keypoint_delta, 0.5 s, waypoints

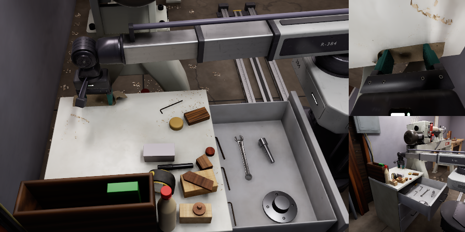R -238 749 681, 0 100 -1, -100 0 -7, 70. Base. Camera 1383, 0 77 63, 100 0 0

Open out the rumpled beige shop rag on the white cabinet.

R500501500499500501499500501
